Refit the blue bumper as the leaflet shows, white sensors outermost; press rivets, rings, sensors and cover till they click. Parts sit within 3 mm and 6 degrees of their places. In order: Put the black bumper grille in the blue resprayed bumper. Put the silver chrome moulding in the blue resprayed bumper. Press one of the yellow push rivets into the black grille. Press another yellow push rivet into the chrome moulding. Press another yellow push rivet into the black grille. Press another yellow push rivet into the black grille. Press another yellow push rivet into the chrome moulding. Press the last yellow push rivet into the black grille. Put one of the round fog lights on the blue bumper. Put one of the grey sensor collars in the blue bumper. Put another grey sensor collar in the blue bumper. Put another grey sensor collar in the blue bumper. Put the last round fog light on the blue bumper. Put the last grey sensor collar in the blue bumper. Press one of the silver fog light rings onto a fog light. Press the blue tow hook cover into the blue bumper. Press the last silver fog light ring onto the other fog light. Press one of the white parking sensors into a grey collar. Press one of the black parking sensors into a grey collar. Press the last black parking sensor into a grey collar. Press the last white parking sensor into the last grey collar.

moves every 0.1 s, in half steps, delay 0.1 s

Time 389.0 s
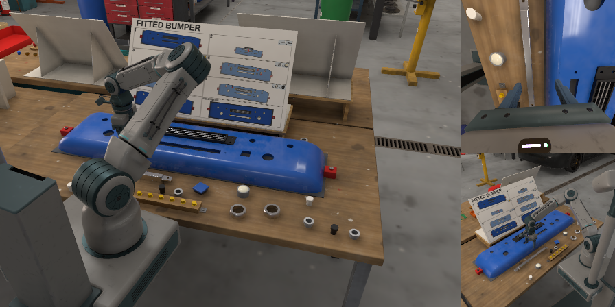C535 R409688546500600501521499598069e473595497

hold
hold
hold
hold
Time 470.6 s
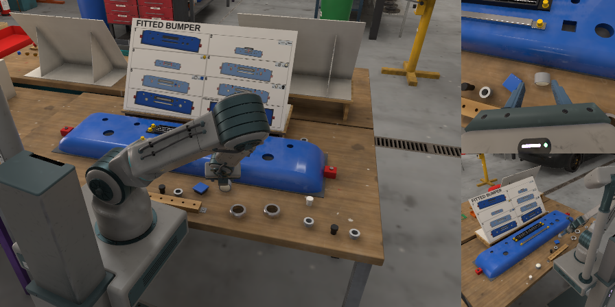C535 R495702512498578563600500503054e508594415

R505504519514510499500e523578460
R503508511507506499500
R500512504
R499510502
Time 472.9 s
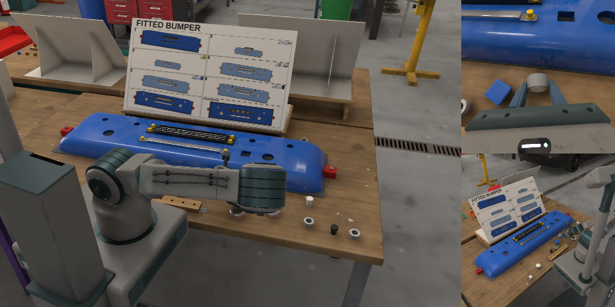C535 R497714516504570571600499496042e517624406

R500500500500500500490
R500500500500500500490
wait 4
R500488500e496496495
R500478500e494478499
R501480498491502500500e496450523
R500488496481504501500e496420555
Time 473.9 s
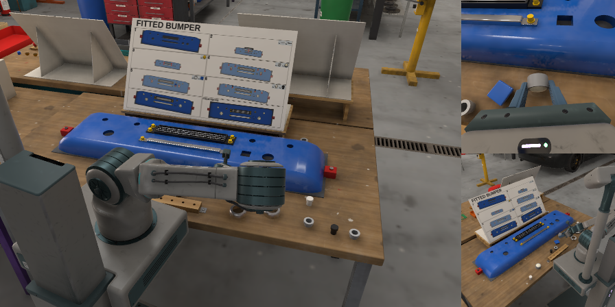C535 R497712516504571571600499496042e517622406

R501494494471504502500e489392588
R500494491465506501500
R500494491462506502500
R500494488462508502500
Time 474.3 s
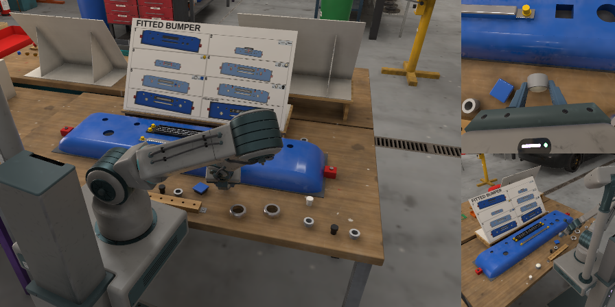C535 R497711515505582557600499493042e514602422

R500492488462508502500e421384644
R498492487464506503500e408400643
R499494490470504504500e412426623
R499494493477504503500e427452592
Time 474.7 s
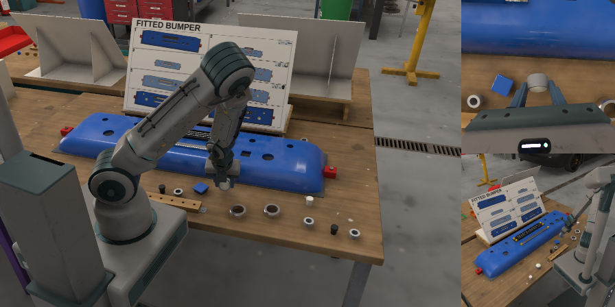C535 R497710512505595530599499488042e499578451

R501494494481504501500e459478553
R500496496484504500500
R496498491479504504500
R492498486471506507500e535526478
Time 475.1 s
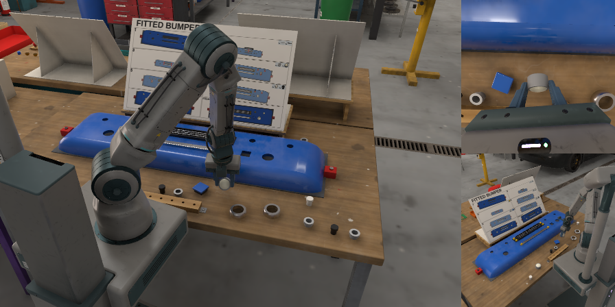C535 R497709511504598517599498485042e490572463

R490496485466508508500
R488498484464508507500
R488500484462506506500
R491504483461506508500
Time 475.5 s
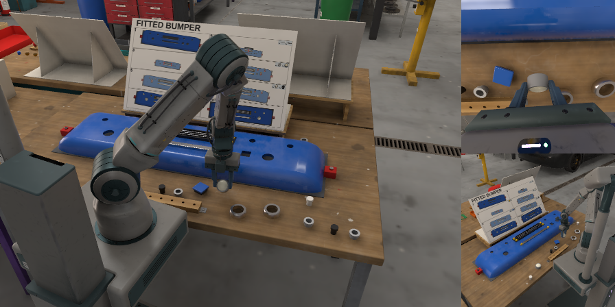C535 R495708508499600493598499481042e496577461

R493506484463506509500
R493506487463508509500
R493506489464508507500e528550536
R494506490463506509500e531556531
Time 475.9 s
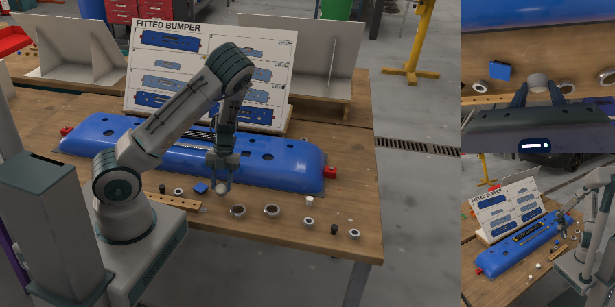C535 R493709505492594466597499476042e500585469

R497506489465506510500e529558530
R495504493470506508500e526558524
R496504495475504507500e524554518
R498504495478504506500
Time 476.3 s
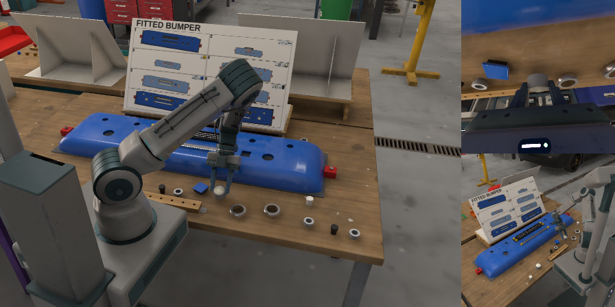C535 R492710503484583446596500471042e506597475

R499506497486502504500
R498510499495502502500
R499510497
R501508498500500500500
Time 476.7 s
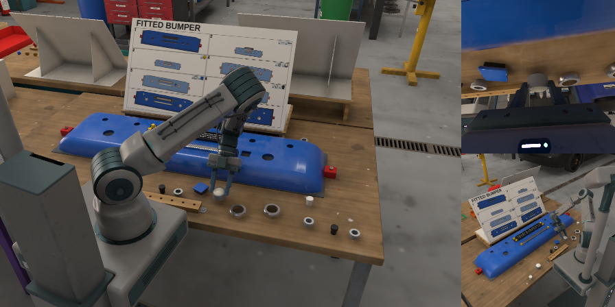C535 R492712503481578440595500470042e508603478

hold
hold
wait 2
R500500500
R499504502497502501500
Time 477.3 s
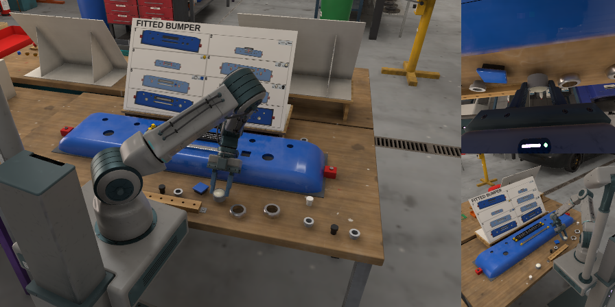C535 R492713502481577440595500470042e509604478

R496510502496502502500e511522501
R496510502496502502500e514526496
R499508502e513522493
R500506500e510516494
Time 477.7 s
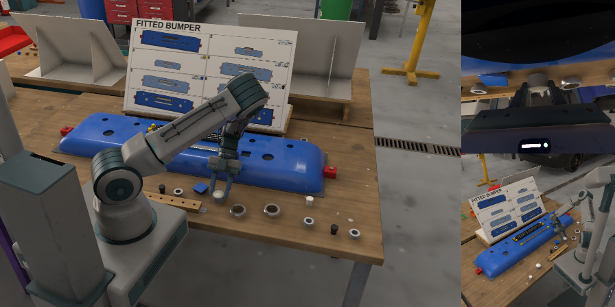C535 R492714503480576438595500469042e510607478

R500506500
R500506500
R500500500
hold
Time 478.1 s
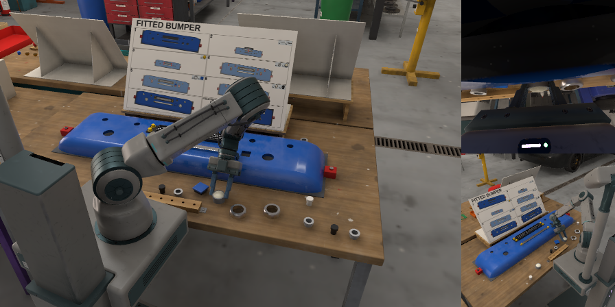C535 R492715503479576438595500469042e512610478

hold
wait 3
R500500500500500500515
hold
hold
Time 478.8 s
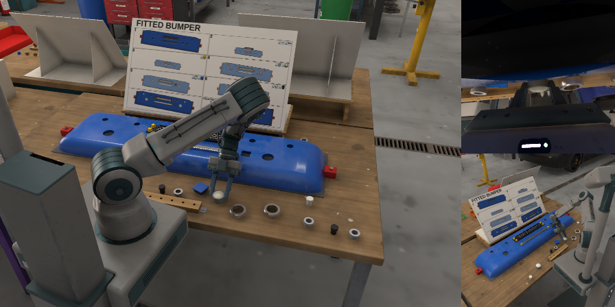C535 R492715503479576438595500469050e512610478

hold
hold
R500492500
R500482500
R500474500504500500500
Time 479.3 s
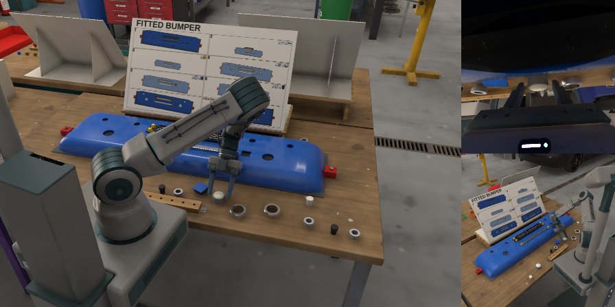C535 R492715503479576438595500469057e512609478

R500470500508500498500
R499476502517500494500
R501484503526500491500
R501488503533500491500
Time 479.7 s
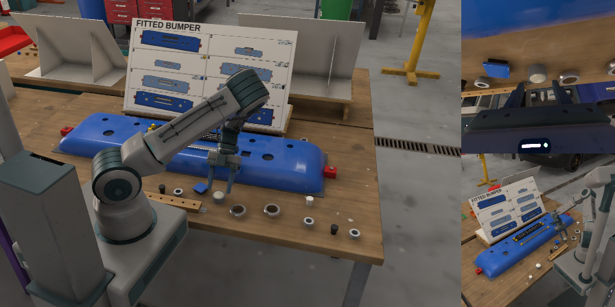C535 R492709503482582445595500469057e510603473

R502488501535500490500
R502488501535500490500
R502488501534500489500
R501488503534502489500
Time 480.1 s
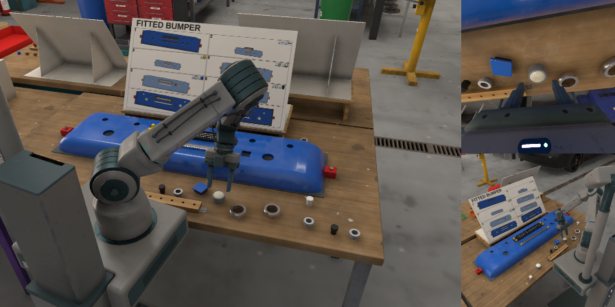C535 R492707503488593464595501469057e508592462

R499488502534502489500
R498490499533500491500
R500490500528500491500
R502492501523500492500
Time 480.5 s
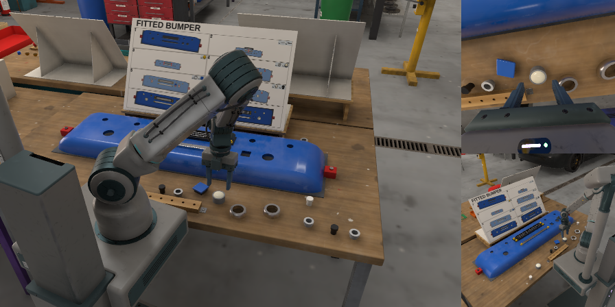C535 R492704503496599490595500469057e504583452

R500496500517500494500
R500502500511500497500
R500510500
R500510500
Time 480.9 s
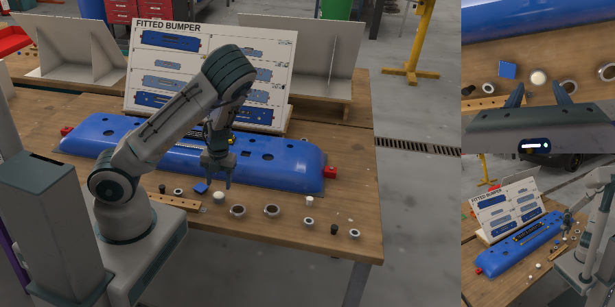C535 R492704504500600501595500469057e500578448

hold
hold
hold
hold
R500510500
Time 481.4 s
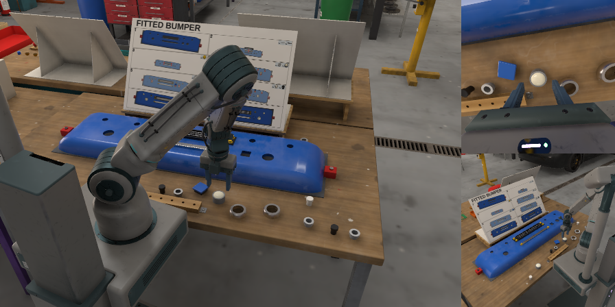C535 R492705504500600501595500469057e501579448

R501524498
R499540497
R498546499
R498540499
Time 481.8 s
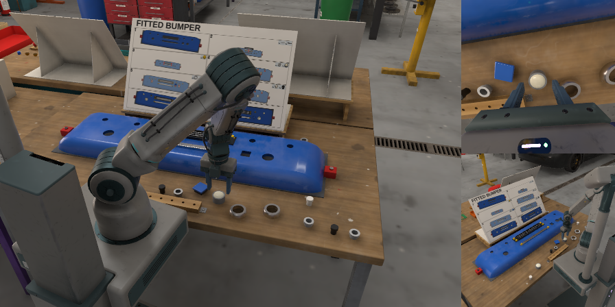C535 R492710503500600501595500469057e503582451

R500526500
R500512500
R500504500
hold
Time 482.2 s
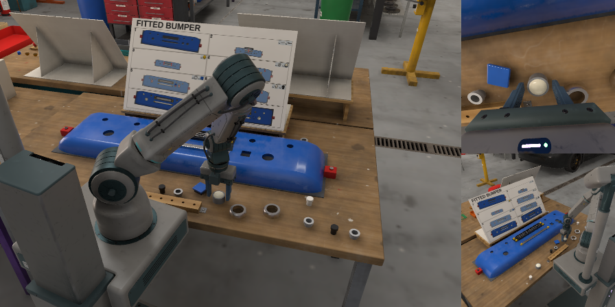C535 R492716503500600501595501469057e505586454

hold
R500500500500500500460
R500500500500500500460
R500500500500500500460
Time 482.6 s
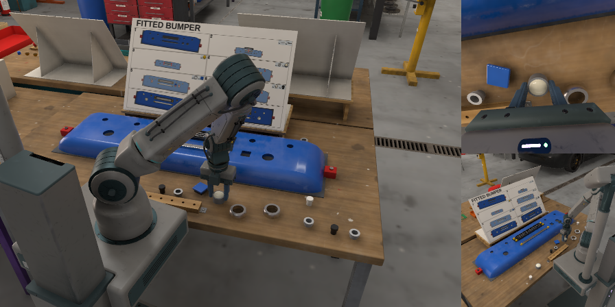C535 R492716503500600501595500469043e506586454

R500500500500500500490
R500500500500500500490
R500500500500500500490
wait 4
R500488500
R503474502
R513452510499500497500
R524436523
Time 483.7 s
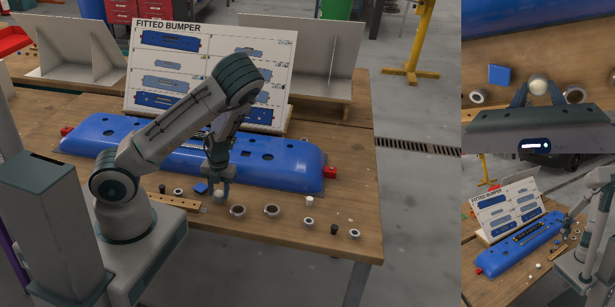C535 R492713503500600501595500469042e504584453

R544432541499500497500
R561438555
R574450565499500497500
R578460569
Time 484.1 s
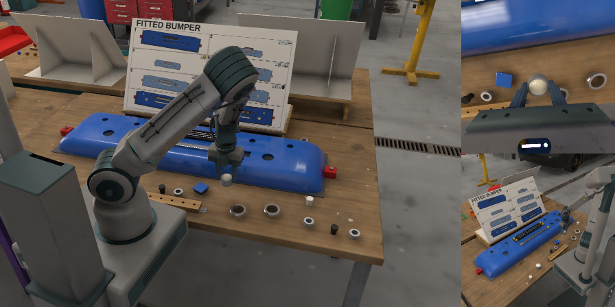C535 R500700511502600500595498469042e502580449

R579470572498500496500
R580478573
R582484574500500496500
R581490571500500496500
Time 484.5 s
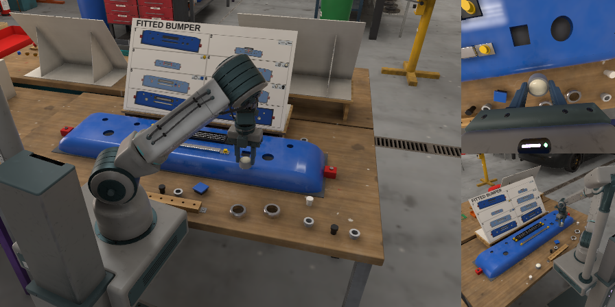C535 R517693526503600499595497469042e506587454

R571496565500500496500
R562504558500500496500
R549510544
R533518530499500497500
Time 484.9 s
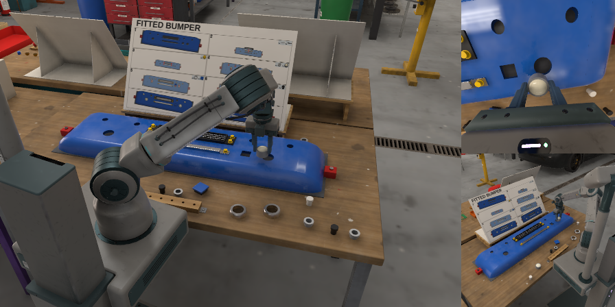C535 R532692539505600499595495469042e510596463

R519520515
R506516506
R500508500
hold
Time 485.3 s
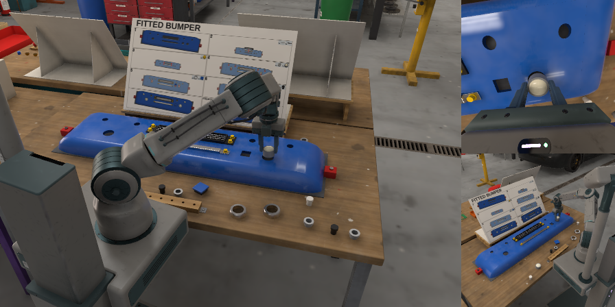C535 R537695543506600498595493469042e512602468

hold
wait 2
R500502500
R499506502
R497510501
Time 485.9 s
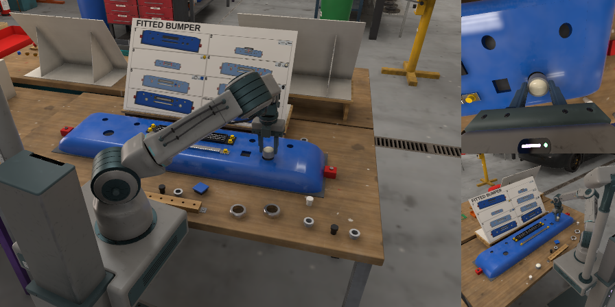C535 R537696543506600498595493469042e512602468

R498510499
R498508499
R497504501
R496504502502500501500
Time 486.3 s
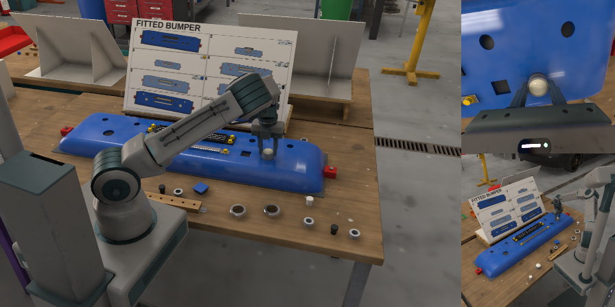C535 R537698543506600498595493469042e512603468

R497506501503500506500
R500508500504500509500
R500510500504500509500
R500510500502500505500
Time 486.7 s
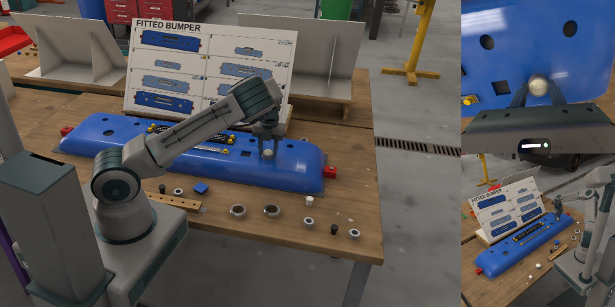C535 R537699543502600500595498469042e513604467

R500510500
R500508500
hold
hold
R500500500
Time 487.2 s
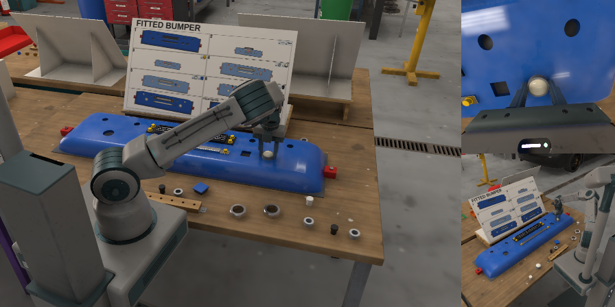C535 R537701543501600501595500469042e514606467

hold
hold
hold
R500500500500500500513
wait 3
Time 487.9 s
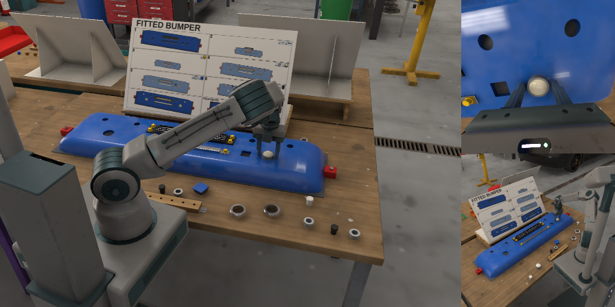C535 R537701543501600501595500469055e514606467

R500496500
R500486500
R506474497500502500500
R521468491500508500500
R541462484500516500500
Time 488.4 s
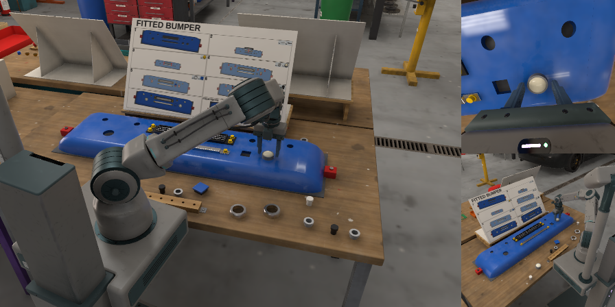C535 R538697543501600501595500468055e514605466

R564456476500526500500
R574456471500530500500
R571460471500528500500
R557468480500522500500
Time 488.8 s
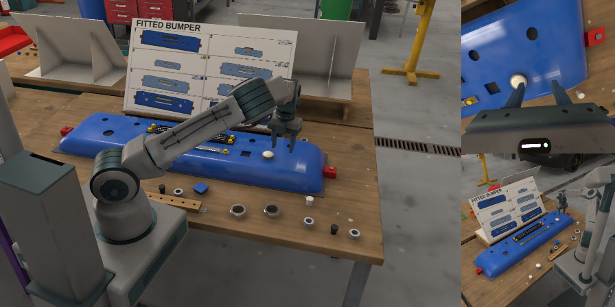C535 R551689538501600501587500451055e514604463

R537478487500516500500
R521488491500508500500
R510496494500504500500
hold
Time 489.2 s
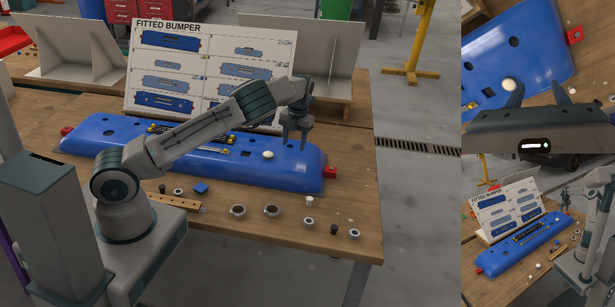C535 R558684535500600501582500443055e515604462

R500500500
hold
R500500500
R505502498501500498500
R515504497502502492500
R527508492504504489500
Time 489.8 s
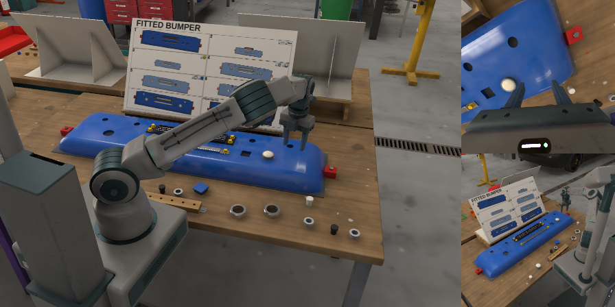C535 R559685535501600501582500442055e515604462

R539512488505506482500
R552514486508508477500
R559514485510508474500
R567512483514506471500e505498471
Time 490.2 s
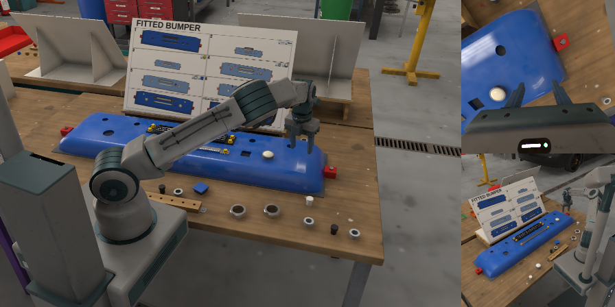C535 R567687533513599505579493439055e515603459

R571512480518506469500e505496464
R571508480521504466500e504494461
R565504482524500465500
R557502484527494469500
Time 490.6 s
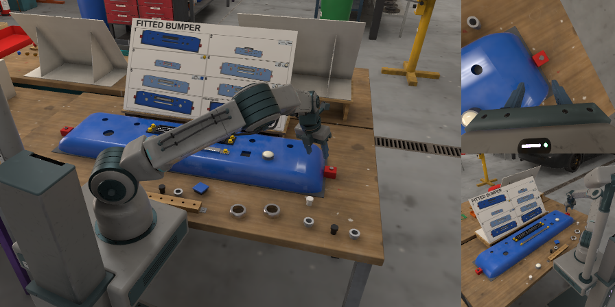C535 R579689529532594513574484434055e516602453

R543502485531488474500
R528500486533484478500
R517498491534482480500
R508496498532478484500e497494469
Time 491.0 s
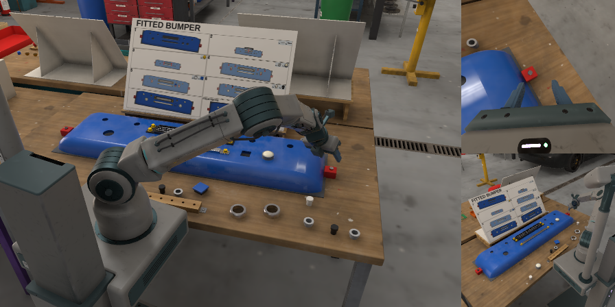C535 R591690525550579536574483435055e516601444

R498502499526474490500e497496480
R495506497522472498500
R504508493517476507500e501502510
R518508485511480513500e503506520
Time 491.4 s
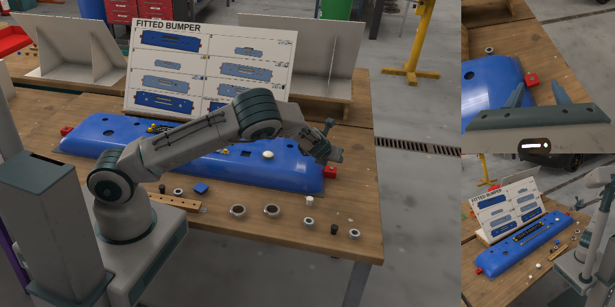C535 R591690525547566559584489446055e515599440

R520516468501484519500e504508525
R517528445491490525500e505510524
R516536422482496529500e505512519
R513538404475500532500e505514519
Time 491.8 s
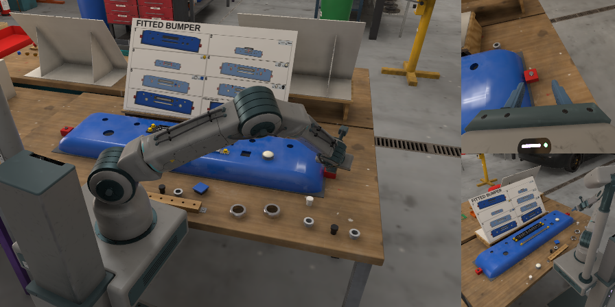C535 R594694518531570565590501456055e516601444

R511534391468506532500e504512518
R507528387462510531500e504512518
R506520384459514527500e504510518
R505512386458518525500e500508516
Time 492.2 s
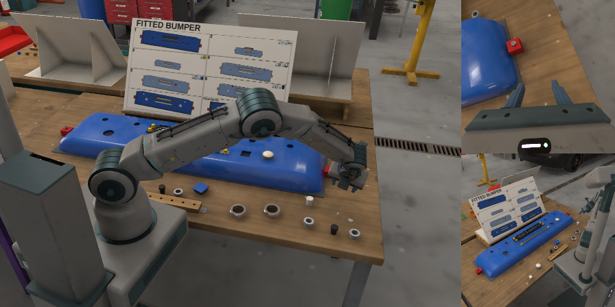C535 R597701496514587547587512452055e517604447

R505502390459520520500e501508514
R503494401462520515500e502506513
R504488415466518511500e500504512
R503486430472516509500e501506510
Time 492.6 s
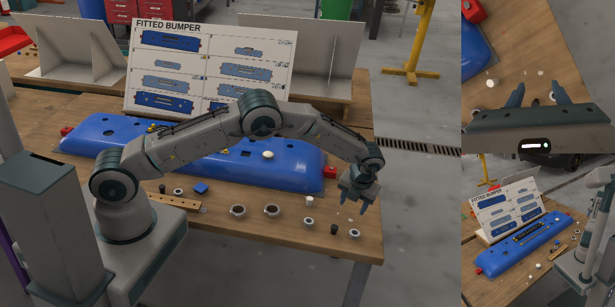C535 R597702473504598519578509438055e517605450

R503488446478512506500e502506508
R502492464485508503500e502502505
R501496482490504501500e501502503
Re499502502
